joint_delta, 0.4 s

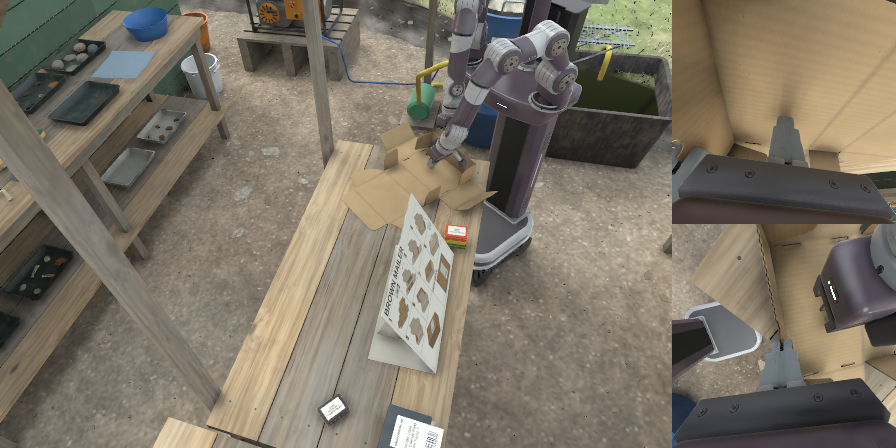R joints -32 1 66 98 59 3 66, 329 -8 67, 18 17 -97, 98 -6 17, 3. L joints -15 27 55 77 63 25 -136, 423 5 29, 5 -40 -92, 100 -2 6, 0. Torso joints 780. Base. Camera 1428 930 1288, -33 -56 -76, -80 59 -8

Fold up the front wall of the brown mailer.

R553678283557398592555497 L502500496503495503505500 B500500500
